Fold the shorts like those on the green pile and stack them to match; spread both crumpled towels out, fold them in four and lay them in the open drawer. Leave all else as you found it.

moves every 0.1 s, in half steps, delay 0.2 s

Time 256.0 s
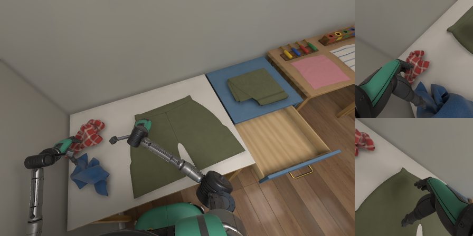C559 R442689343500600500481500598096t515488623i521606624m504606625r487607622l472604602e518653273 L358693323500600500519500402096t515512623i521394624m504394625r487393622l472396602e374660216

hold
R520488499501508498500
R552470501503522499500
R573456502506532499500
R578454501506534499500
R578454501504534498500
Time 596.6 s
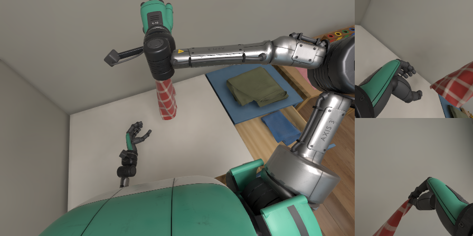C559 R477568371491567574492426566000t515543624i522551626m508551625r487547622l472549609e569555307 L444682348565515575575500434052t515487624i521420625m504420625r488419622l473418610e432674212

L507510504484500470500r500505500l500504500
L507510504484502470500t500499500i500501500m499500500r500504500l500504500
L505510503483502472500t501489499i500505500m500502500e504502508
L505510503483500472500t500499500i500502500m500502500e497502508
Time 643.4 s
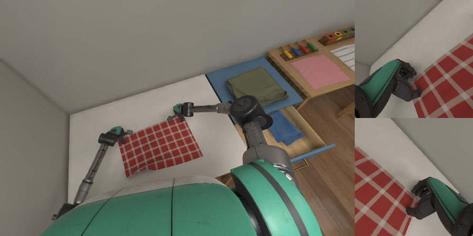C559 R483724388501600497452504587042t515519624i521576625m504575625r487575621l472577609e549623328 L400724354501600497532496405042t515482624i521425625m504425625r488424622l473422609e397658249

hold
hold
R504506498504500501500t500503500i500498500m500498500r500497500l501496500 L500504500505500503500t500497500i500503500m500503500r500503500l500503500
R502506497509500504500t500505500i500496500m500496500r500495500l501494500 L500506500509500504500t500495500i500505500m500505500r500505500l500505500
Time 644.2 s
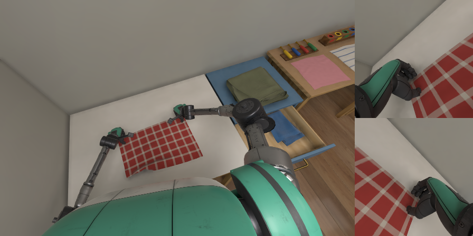C559 R483724388499600502452498588035t515521624i521571625m504571625r487570621l472571609e551625327 L400725354499600502532502405033t514478624i521430625m504430625r488429622l473427609e398659247

Rt500505500i500496500m500496500r500495500l500495500 Lt501494500i500505500m500505500r500505500l500505500
Rt500506499i500496500m500496500r500495500l500495500 Lt501494500i500505500m500505500r500505500l500505500
Rt501506499m500496500r500495500l500495500 Lt501493500i500505500m500505500r500505500l500505500
Rt501506500i500496500m500496500r500495500l500496500 Lt501493500i500505500m500505500r500505500l500505500
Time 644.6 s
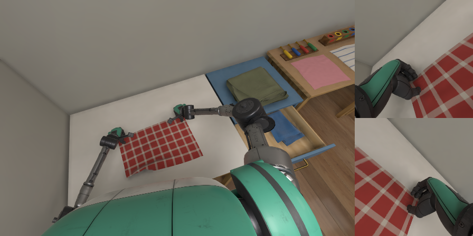C559 R483724388499600501452499588027t514524625i521567625m504566625r487564621l472565609e551625327 L400725354499600502532502405024t514476625i521436625m504436625r488436622l473434609e398659247

Ri500496500m500496500r500495500l500495500 Lt501492499i500506500m500505500r500505500l500505500
Rt500504500i500496500m500496500r500495500l500495500 Lt501491499i500506500m500505500r500505500l500505500
Rt500506500i500496500m500496500r500495500l500495500 Lt500492499i500506500m500506500r500505500l500505500
Rt500506500i500496500m500495500r500495500l500495500 Li500506500m500506500r500506500l500505500
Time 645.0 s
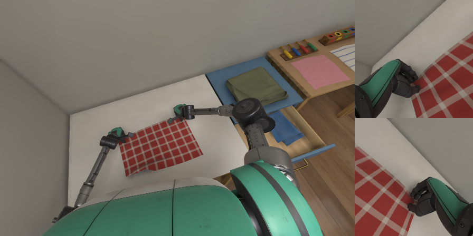C559 R483724388499600501452498588017t515529625i521562625m504561625r487558622l472559609e551625327 L400725354499600502532502405013t515470625i521442626m504442626r488442622l472440609e398659247

Rt500506500i500496500m500495500r500495500l500495500 Lt500494500i500507499m500506500r500506500l500505500
Rt500507500i500496500m500495500r500495500l501495500 Lt500494500i500507498m500506500r500506500l500505500
Rt500507499i500496500m500495500r500495500l501496500 Lt500493499m500505499r500505500l500505500
Rt500507499i500495500m500495500r500496500 Lt500496499i500503499m500502499
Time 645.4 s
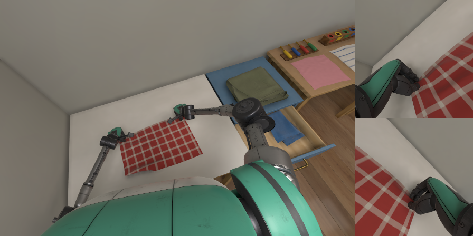C559 R483724388499600501452498588007t515534625i521557625m504555625r487552622l472552609e551625327 L400725354499600502532502405002t515465625i521448626m504449626r487449622l472446609e398659247

Rt501507500i500495500m500495500 Lt502480493i498511496m501506497
Rt501504500i500494500m500495500 Lt504466484i497519491m501510494
Rt501502499i500493498 L498506499t506456475i497524487m502513492
Rt501509497i500494498m500497498
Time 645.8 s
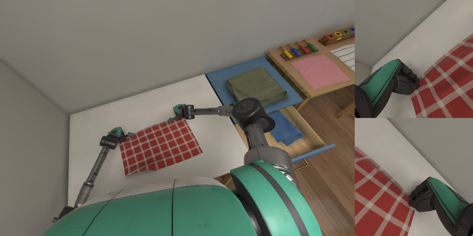C559 R483724388499600502452498588000t514538626i521554626m504550626r487547622l473549609e551625327 L400725354499600502532502405000t515464625i521450626m504450626r487453622l472451609e398659247

Rt503526490i499488495m501493496 Lt506458476
Rt505541481i498481491m501490494 Li497525487
Rt507548474i497477488m501487493
hold
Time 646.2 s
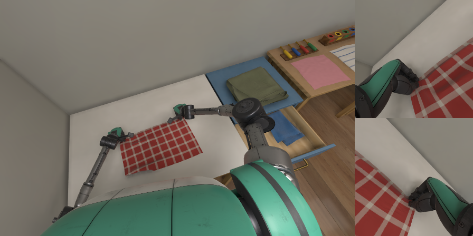C559 R483724388499600502452498588000t514536626i521551626m504549626r487547622l473549609e551625327 L400725354499600502532502405000t515462624i521449626m502451626r488453622l472451609e398659247

Lm503512494
Rm500486492
hold
R503502499 L499500502t504463478
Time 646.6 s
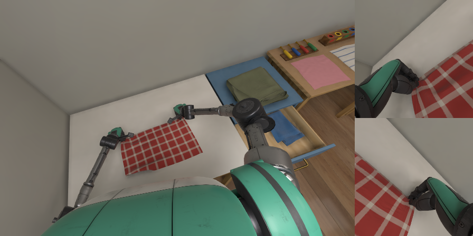C559 R483724388499600502452498588000t515540625i522551626m506550626r487547622l473549609e551625327 L400725354499600502532502405000t516459624i521448626m504451626r488453622l472451609e398659247

R503496502e501490503 L497492505
R502488504e502486504 L496484507
R501482503e505486503 L496478507
R501484503e503490502 L495484508500502500500
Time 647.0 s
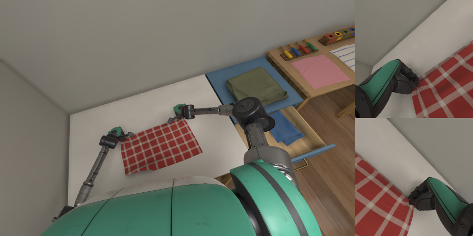C559 R483723388499600501452498588000t514541625i522552626m503550626r487547622l473549609e551625327 L400724355499600502532502405000t517459624i522448626m505451626r488453622l472451609e398659247

R499492504502500501500e499496502 L493490514500504500500
R498498506 L491496518502504501500
R500498507 L489496521502504501500
R500498507 L490498519500504500500
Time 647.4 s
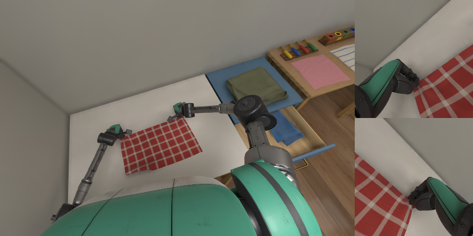C559 R483721389499600502452498588000t514541625i522552626m503550626r487547622l473549609e551623327 L398721357499600502530502405000t517459624i522448626m505451626r488453622l472451609e397658249

R500498507502500501500 L491494521502506501500
R501496506 L490496519502506501500
R501496506 L490496519502504501500
L491496513
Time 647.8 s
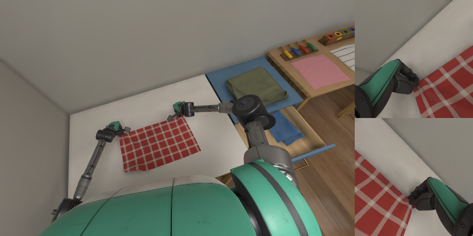C559 R483720390498600503452497588000t514541625i522552626m503550626r487547622l473549609e551623328 L397720362499600503527503404000t517459624i522448626m505451626r488453622l472451609e398656253

hold
hold
hold
hold
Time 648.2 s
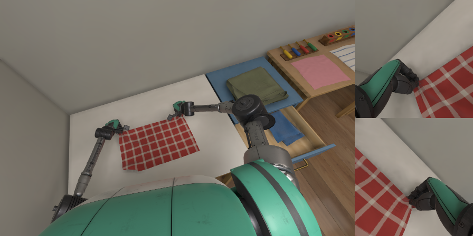C559 R482720391498600503452497588000t514541625i522552626m503550626r487547622l473549609e550623328 L395720364499600503525503403000t517459624i522448626m505451626r488453622l472451609e398655255

R509472489 L505472484498498499500
R515444477497500498500 L513444470496498499500e470494469
R518430469495500497500 L515430462496496499500e465490465
R520432465 L517432459496496499500
R521438464497498498500 L519438460496496499500
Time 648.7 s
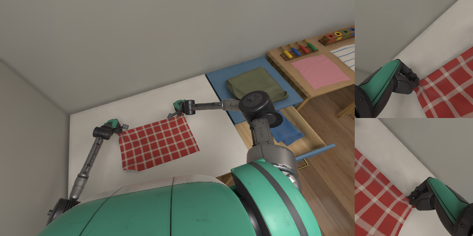C559 R484713388498600501452498588000t514541625i522552626m503550626r487547622l473549609e555619328 L397712360499600502526502404000t517459624i522448626m505451626r488453622l472451609e395655252

R523444465497498498500 L521444461496496499500
R523448465497498498500e543460490 L522448459496496499500
R524448463497498498500 L522446459496496499500
R525446462497498498500 L520446458496496499500
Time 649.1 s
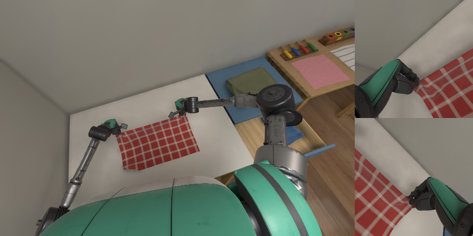C559 R488700380500600500452500588000t514541625i522552626m503550626r487547622l473549609e566610327 L402700352500600499529499404000t517459624i522448626m505451626r488453622l472451609e390653246

R525448462495498497500 L522448459497496498500
R524446463 L522446459497496498500
R524446463497498498500 L522448459496496499500
R524446463497498498500 L522448459496496499500
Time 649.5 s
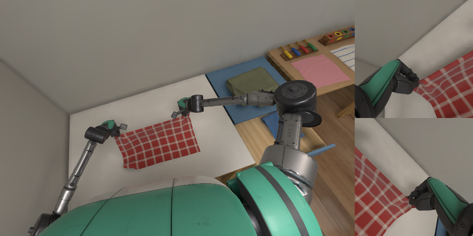C559 R493689372501600498451503587000t514541625i522552626m503550626r487547622l473549609e575603323 L407689344501600498532498405000t517459624i522448626m505451626r488453622l472451609e387652241

R524448463497498498500 L522448459496496499500
R524450463497498498500 L522450459496496499500
R525452462e538480472 L524452460e496496499
R525454462 L524454460497498501500m500513492e489492498
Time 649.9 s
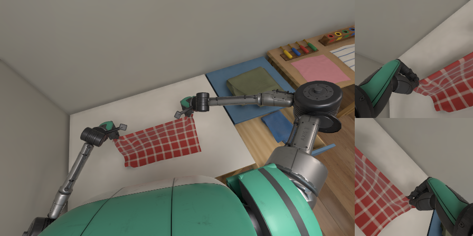C559 R498678364502600496450505586000t514541625i522552626m503550626r487547622l473549609e584599318 L412678335502600495534495406000t517459624i522448626m505451626r488453622l472451609e385650239

R527454463497500498500 L525454459497498501500
R528454461 L525454459497496501500
R525454462 L524454460497496498500
R525454462 L524454460
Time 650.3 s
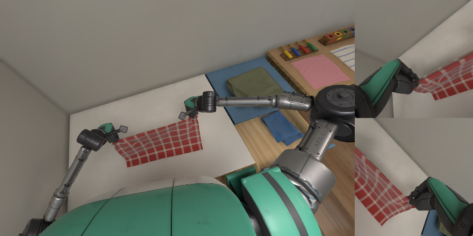C559 R503668356503600495450506586000t514541625i522552626m503550626r487547622l473549609e591596311 L417668327502600494536494407000t517458623i522447626m503452625r488453622l472451609e383649238

R527454463497500498500 L524454460497498501500
R527454463 L524454460497498501500
R524458463 L522458462e493484514
R515472477498498499500 L514472475497498501500e490484508
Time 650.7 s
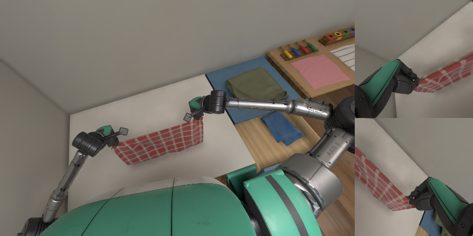C559 R509659348503600493450507586000t514541625i522552626m503550626r487547622l473549609e599596304 L422659319503600493538492408000t517458623i522447626m503452625r488453622l472451609e382648239

Le494490506
L499498497
hold
hold
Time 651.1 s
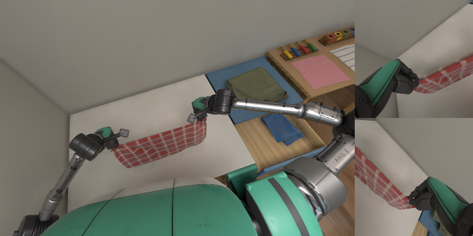C559 R511654344504600493449508586000t514541625i522552626m503550626r487547622l473549609e603597299 L425654315503600492538492408000t517458623i522447626m503452625r488453622l472451609e381646241

L498498499500500500500
hold
hold
hold
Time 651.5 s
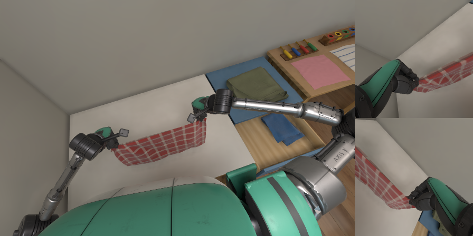C559 R511654344504600492449508586000t514541625i522552626m503550626r487547622l473549609e603597299 L425654315503600492538491408000t517458623i522447626m503452625r488453622l472451609e381646241

hold
hold
hold
hold
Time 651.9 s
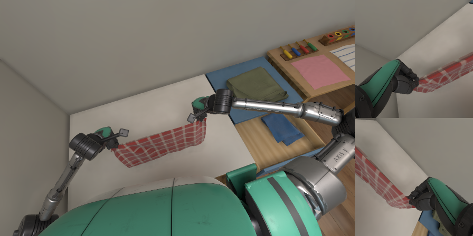C559 R511654344504600492449509586000t514541625i522552626m503550626r487547622l473549609e603597299 L425654315503600492538491408000t517458623i522447626m503452625r488453622l472451609e381646241

hold
hold
hold
hold
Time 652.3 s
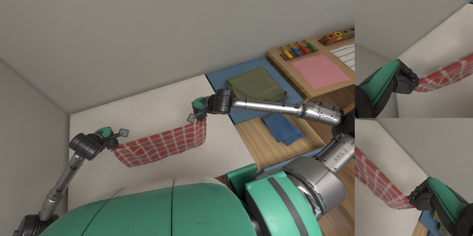C559 R511654344504600492449508586000t514541625i522552626m503550626r487547622l473549609e603597299 L425654315503600492538491408000t517458623i522447626m503452625r488453622l472451609e381646241

hold
hold
hold
hold
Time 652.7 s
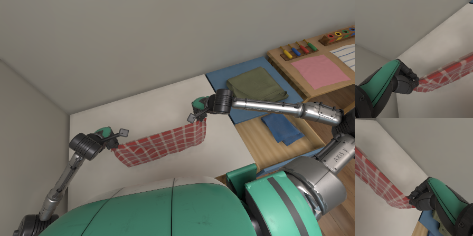C559 R511654344504600492449508586000t514541625i522552626m503550626r487547622l473549609e603597299 L425654315503600492538491408000t517458623i522447626m503452625r488453622l472451609e381646241

hold
hold
hold
hold
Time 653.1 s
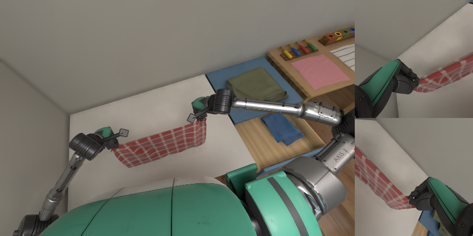C559 R511654344504600492449508586000t514541625i522552626m503550626r487547622l473549609e603597299 L425654315503600492538491408000t517458623i522447626m503452625r488453622l472451609e381646241

hold
hold
hold
hold
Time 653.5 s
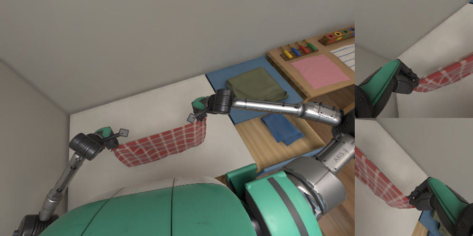C559 R511654344504600492449508586000t514541625i522552626m503550626r487547622l473549609e603597299 L425654315503600492538491408000t517458623i522447626m503452625r488453622l472451609e381646241

hold
hold
hold
hold
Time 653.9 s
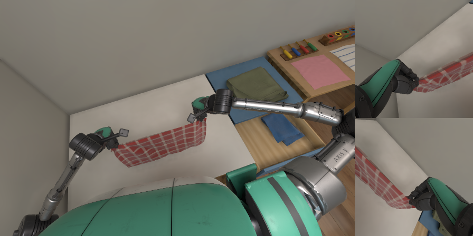C559 R511654344504600492449508586000t514541625i522552626m503550626r487547622l473549609e603597299 L425654315503600492538491408000t517458623i522447626m503452625r488453622l472451609e381646241

hold
R501500498 L499500497
R501510498 L499510497
R502520497 L499520497
R502526497 L501526496
